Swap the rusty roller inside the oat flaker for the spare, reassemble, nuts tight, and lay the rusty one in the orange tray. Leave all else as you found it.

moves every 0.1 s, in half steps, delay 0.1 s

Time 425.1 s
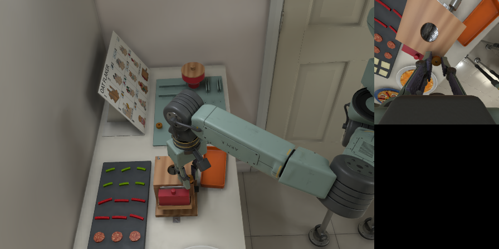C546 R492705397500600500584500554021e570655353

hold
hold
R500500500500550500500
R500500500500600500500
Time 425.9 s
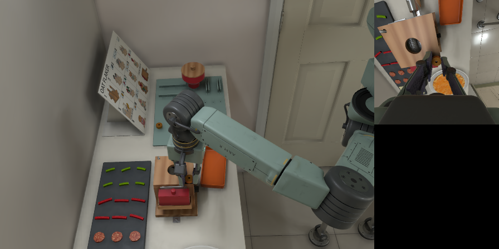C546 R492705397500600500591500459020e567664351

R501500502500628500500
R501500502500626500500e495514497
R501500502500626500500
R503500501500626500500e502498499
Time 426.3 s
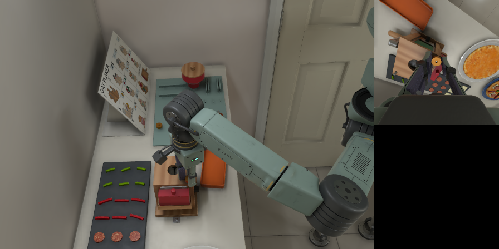C546 R491705397500600500525500403020e565668350

R503500501500628500500e503494501
R503500501500628500500
R503500501500630500500e500498500
R503500501500628500500
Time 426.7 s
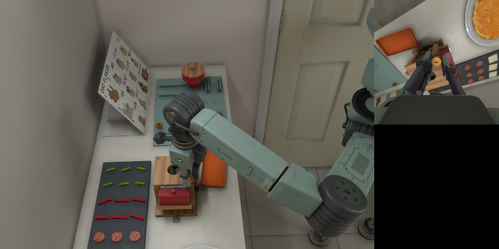C546 R491705397500600500440500420020e565668350

R502500499500628500500e504490501
R502500499500630500500e503494501
R502498499498626501500
R502498499498626501500e500500500
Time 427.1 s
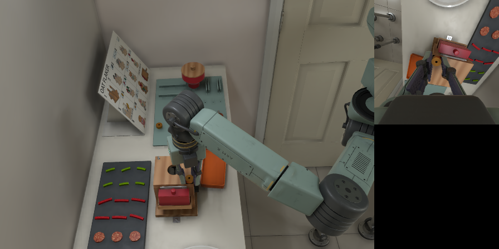C546 R491705397500600500400500498020e565668350

R502498499500626500500
R502498499500610500516e502498499
R502498499500526500500
R502500499500436500500
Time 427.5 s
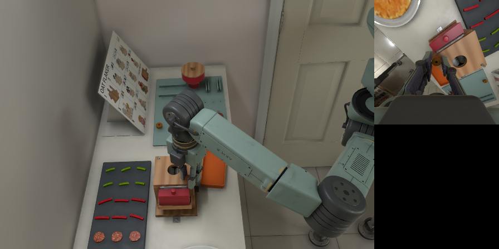C546 R492705397500600500418500558028e565667350

R500502500500384500500e515462508
R500500500500374500500
R500498500500374500500
R500500500500374500500e508480504
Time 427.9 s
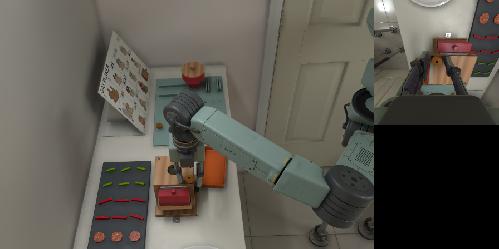C546 R492705397500600500402500478037e568660352

R499500498500370500500e504490501
R500500500500372500500e499502498
R500500500500374500500e502500499
R500500500500374500500e500502500
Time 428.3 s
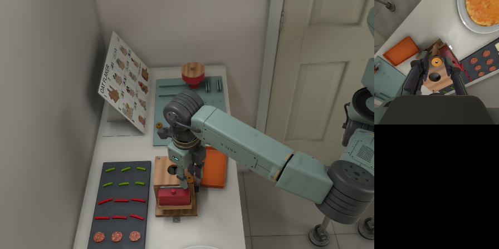C546 R492705397500600500457500410037e569659352

R500500500500372500500e503498501
R500500500500374500500e500502500
R500500500500372500500e500498500
R500500500500372500500e499502498
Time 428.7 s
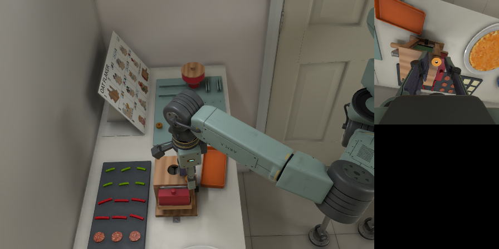C546 R492705397500600500544500410037e569659352

R500500500500374500500e500498500
R500500500500372500500e498502501
R500500500500372500500e502500499
R500500500500374500464e503496501
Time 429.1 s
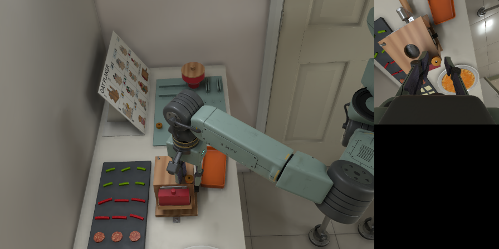C546 R492705397500600500598500478037e569659352

R500500500500374500500
R500500500500380500500e504482507
R500500500500422500500
R500500500500468500500
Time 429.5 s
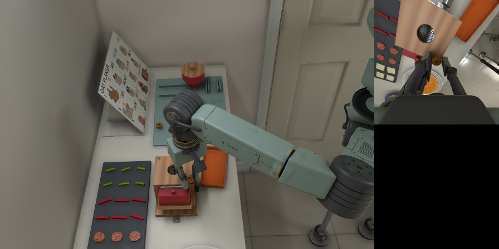C546 R492705397500600500585500552021e570656353

hold
hold
hold
hold
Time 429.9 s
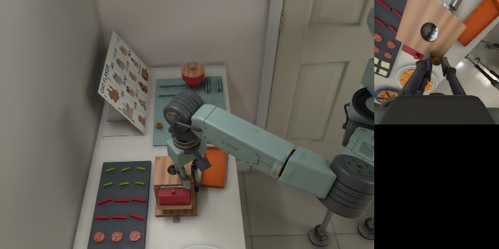C546 R492705397500600500584500555021e570655353

R500500500500550500500e493524492
R500500500500598500500
R500500500500622500500
R500500500500620500500
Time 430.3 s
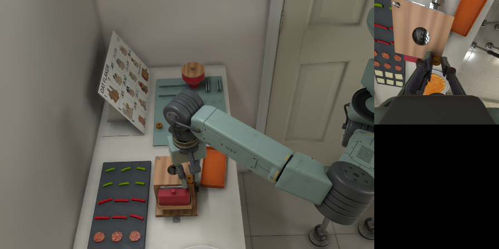C546 R492705397500600500600500504020e568661351

R500500500500622500500
R501500502500622500500
R501500502500622500500
R501500502500622500500e497512497
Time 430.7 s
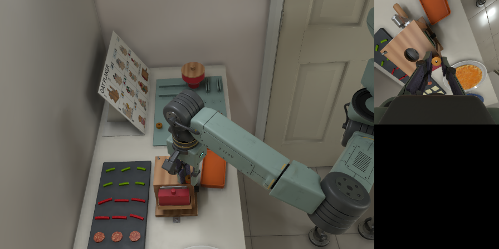C546 R492705397500600500568500426020e565667350

R501500502500622500500
R503500501500622500500e500498500
R503500501500622500500e503494501
R503500501500622500500
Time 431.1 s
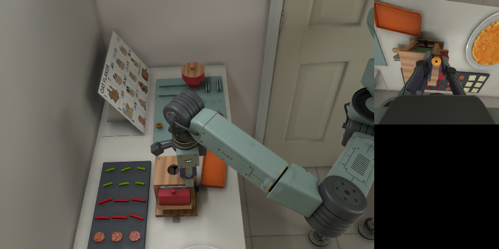C546 R491705397499600500488500401020e565668350

R503500501499622498500e501496502
R503500501499624498500
R502500499500622500500e500496500
R502500499500622500500e502496499
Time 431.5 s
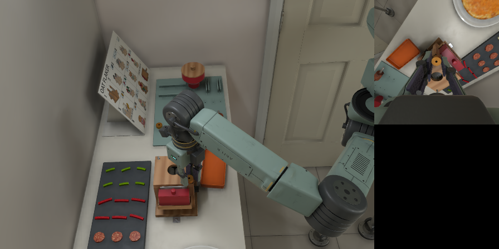C546 R491705397500600500416500445020e565668350

R502500499498620501500e502498499
R502500499498620501500e504492501
R502500499500622500500
R502500499500624500500e502498499
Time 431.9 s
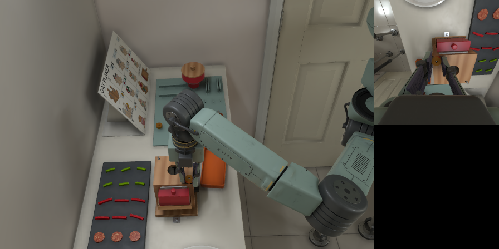C546 R491705397500600500404500527020e565668350

R502500499500622500500e504492501
R501500497500618500500
R501500497500596500500e499508498
R501500497500572500500e504490501
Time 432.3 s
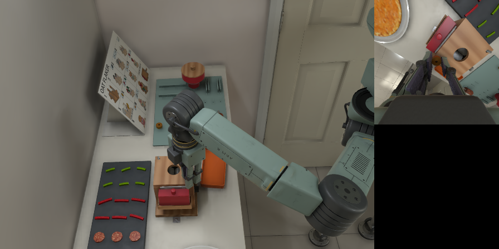C546 R492705397500600500453500588020e565668350

R499500498500548500500
R499500498500534500500
R499500498500522500500
R499500498500516500500
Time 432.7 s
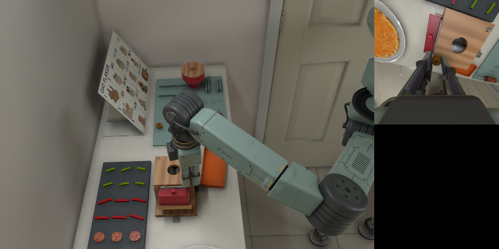C546 R492705397500600500479500598020e565668350

hold
hold
hold
R499500498501542502500
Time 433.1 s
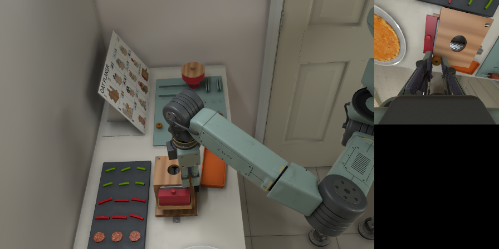C546 R492705397500600500483500598020e565668350

R499500498501578502500
R499500498500574500500
R500500500500542500500
R500500500500526500500
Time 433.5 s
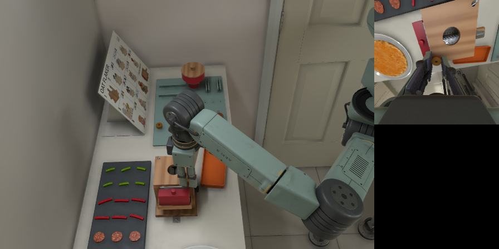C546 R492705397500600500526500597020e564671350

R500500500500518500500
hold
hold
hold
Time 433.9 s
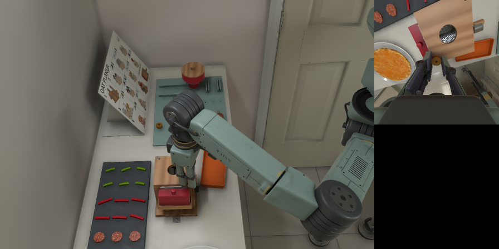C546 R492705397500600500534500594020e564672350

R500500500500452500516
R500500500500406500500e513470502
R499500498500380500500
R500498500500380500500
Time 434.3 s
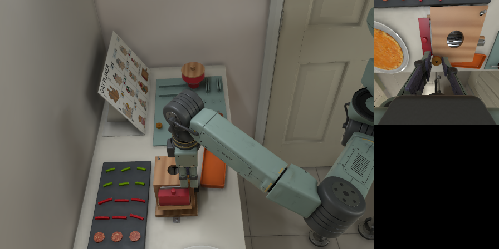C546 R492705397500600500482500598033e565667350

R500500500500380500500
R500500500500382500500
R500500500500382500500
R500498500501380502463
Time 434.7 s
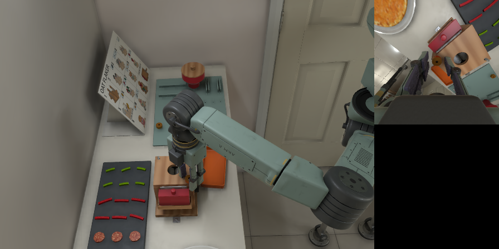C546 R492705397500600500414500551037e568661352

R500500500501380502500e507488502
R500500500500394500500
R500502500502474499500
R502500499500560500500
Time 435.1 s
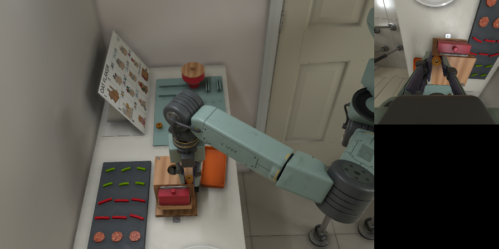C546 R491705397500600500400500493021e569658352

R502500499500606500500
R502500499500618500500e490524495
R502500499500620500500
R502500499500616500500
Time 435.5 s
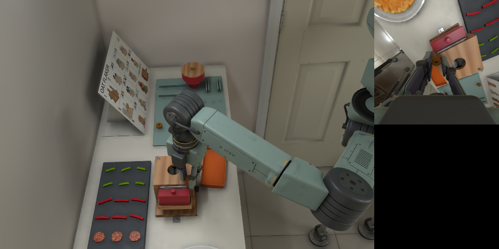C546 R491705397500600500424500565020e567664351

R502500499500598500500
R502500499500574500500
R502500499500550500500
R502498499500534500500
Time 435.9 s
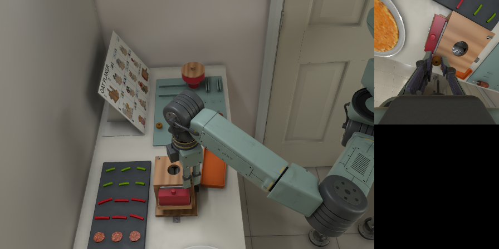C546 R492705397500600500470499595020e565669350

R502498499500524500500
R502498499498518501500
hold
hold
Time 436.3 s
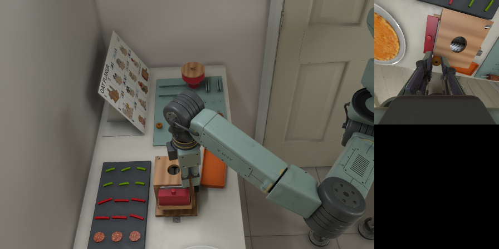C546 R492705397499600500481500598020e565669350

R502498499499544498500e505482503
R502498499499582498500e505484503
R502498499500578500500
R502500499500546500500
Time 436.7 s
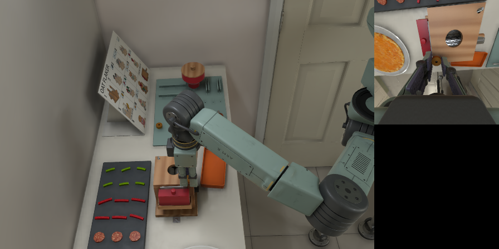C546 R492705397500600500519500598020e565668350

R500500500500528500500
R500500500500520500500
R500500500500512500500
hold
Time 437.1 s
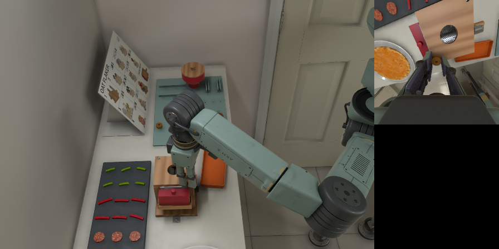C546 R492705397500600500533500595020e565669350

hold
R500500500500502500516
hold
hold
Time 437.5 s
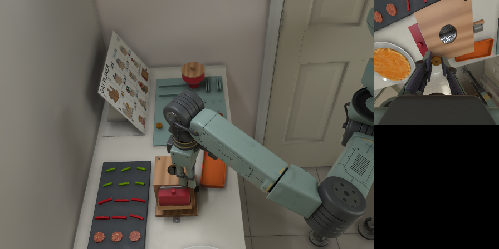C546 R492705397500600500534500594028e565669350

hold
hold
hold
R500492500
R500478500
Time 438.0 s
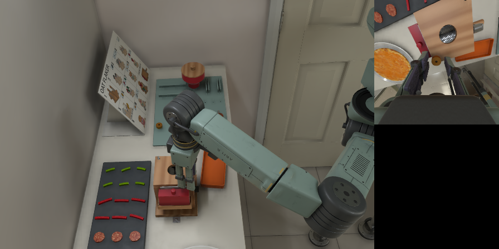C546 R492705397500600500534500594037e565669350

R497462509500488500500
R489454526500464500500
R481458552500440500500
R473472580500424500500
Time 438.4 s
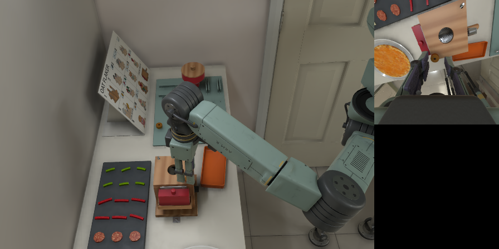C546 R490698400500600500518500598037e562663355

R467492594500418500500
R463504602500414500500
R464512604500410500500
R465518601500410500500
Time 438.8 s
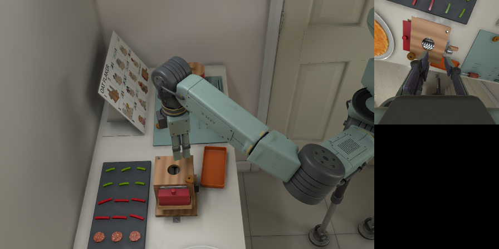C546 R484696420500600500460500592037e551656368

R464522599501412502500e447504565
R464528599501412502500e448512567
R464534599501412502500
R467536594501412502500e453512571
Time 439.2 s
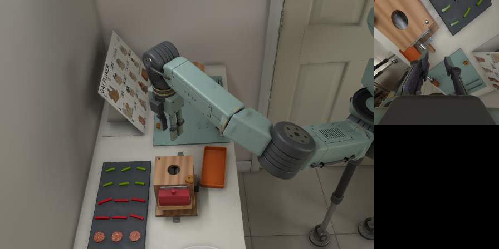C546 R476701440500600500414501552037e541657383

R467540594501412502500e452528572
R466548592501412502500
R468552590501412502500
R470556585501412502500
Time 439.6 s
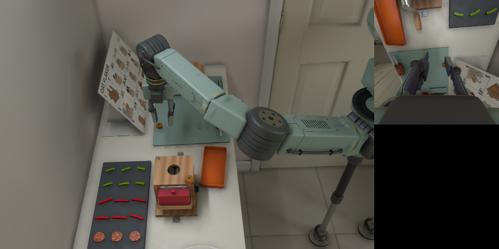C546 R470710459500600499400500493037e532662399

R473568580503412501500
R475580567501414502500
R481576546501428502500
R491564524501450502500
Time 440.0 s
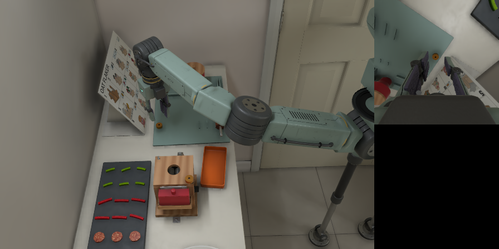C546 R464724475500600499423500437037e527668412

R496544508503472501500
R500522500502488499500
hold
R499500498500500500500
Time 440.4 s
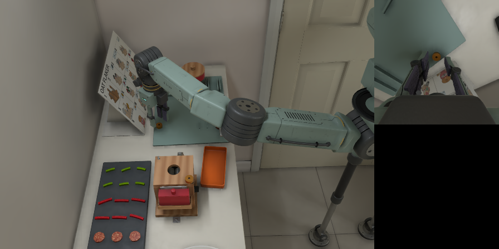C546 R464732477500600500436500423037e526670412

R500498500
R500508500
R502526499
R502534499
R500526500
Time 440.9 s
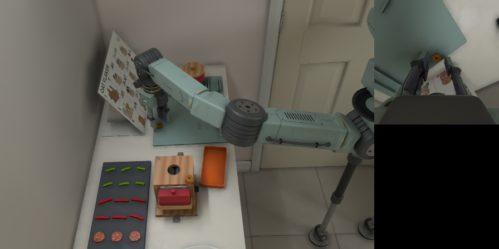C546 R464735477500600500435500424037e526672411

R500512500
R500506500
hold
hold
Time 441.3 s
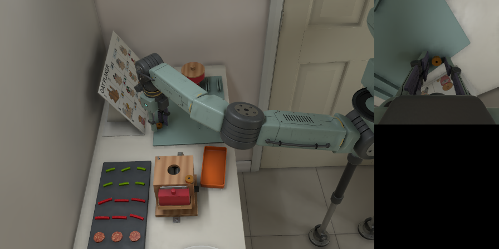C546 R464737477500600500435500424037e526673411

R500500500500500500463
hold
hold
hold
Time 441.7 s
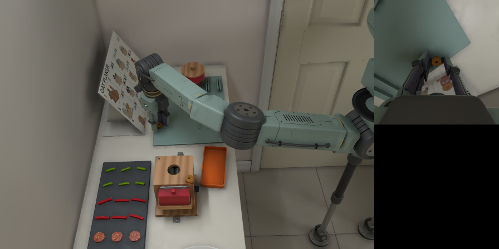C546 R464737477500600500435500424026e526673411

hold
hold
hold
hold
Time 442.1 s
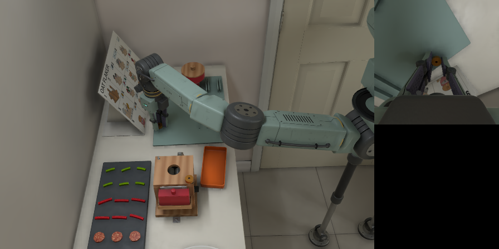C546 R464737477500600500435500424021e526673411

hold
hold
hold
hold
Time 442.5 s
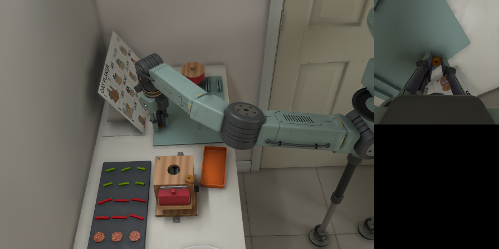C546 R464737477500600500435500424020e526673411

R500486500
R501470496500494500500
R503450482500466500500
R504438465500432500500
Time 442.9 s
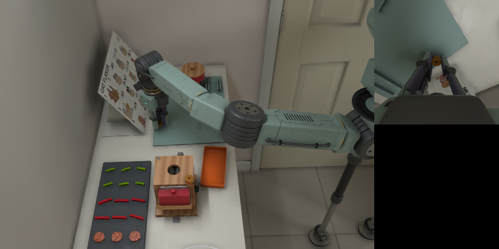C546 R464732475500600500443500418020e527670410

R505434448500410500500
R507436435500400500500e520468452
R506442427499398498500e520486443
R507444422499396498500e522488443
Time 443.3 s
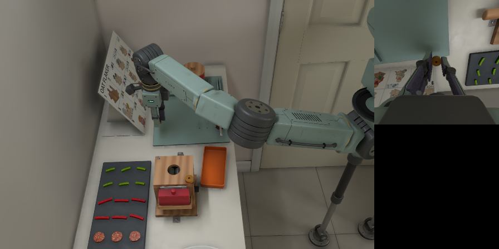C546 R465719463500600500507500400020e531663400

R507448422499396498500e525480448
R508448420500396500500e525484448
R508452418500398500500e529480451
R508456418499398498500e527486454
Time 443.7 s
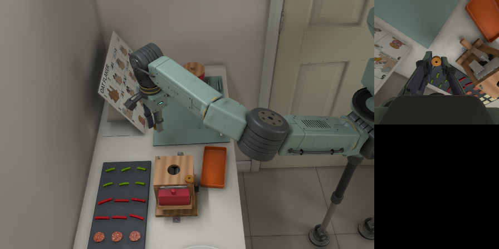C546 R467708446499600500572501431020e536660389

R508456418499398498500e528486455
R507460416500396500500e531482459
R508464413500396500500e531484459
R510468413499398498500e530494457
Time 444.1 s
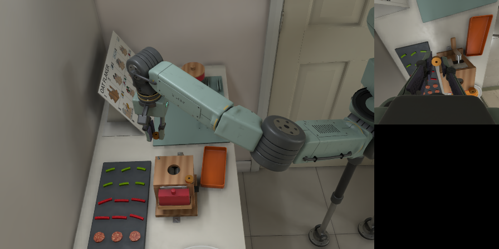C546 R468700429499600500600501498020e543656380

R507482424499414498500
R504500440500430500500
R502518468500456500500
R502528487500478500500
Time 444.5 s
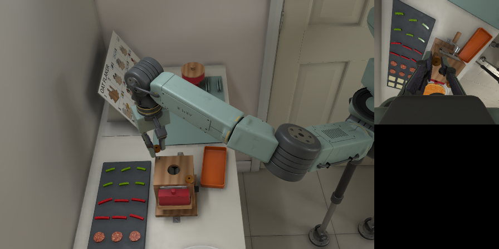C546 R470699417500600500589500546020e547655374

R501522497
R500508500
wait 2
R501502504
R502502506
